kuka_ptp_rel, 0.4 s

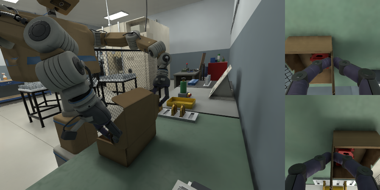R joints 83 7 -123 30 -46 45 -47, 538 -168 153, 1 42 -91, -100 3 0, 0, tips 0 -8 145, 0 6 146. L joints 86 10 -127 39 -39 43 -38, 536 162 154, 2 -42 -91, 100 4 0, 0, tips 0 7 145, 0 -7 146. Torso joints 678. Base. Camera 811 -405 377, -53 81 -26, 85 53 -8

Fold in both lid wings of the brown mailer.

R: PTP_REL {A1 -2.34, A2 12.68, A3 20.35, A4 23.00, A5 -5.82, A6 -26.90, A7 11.32}
L: PTP_REL {A1 -0.46, A2 9.22, A3 12.12, A4 18.00, A5 -3.86, A6 -20.25, A7 12.31}
